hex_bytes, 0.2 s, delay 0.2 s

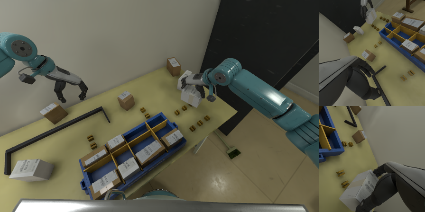R 165 455 449, 19 95 24, -79 0 62, 95, tips 15 -8 124, 21 103 125, 4 101 125. L -352 395 350, -27 94 -22, -73 -34 -59, 46, tips 15 -16 124, 21 -77 125, 4 -77 125. Base. Head 1 52. Camera 611, 0 79 62, 100 0 0

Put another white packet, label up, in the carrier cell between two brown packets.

A168C270E79E7E168A280800800800800800800800800800800800800800800800846800800800800800800800800800800800800800800
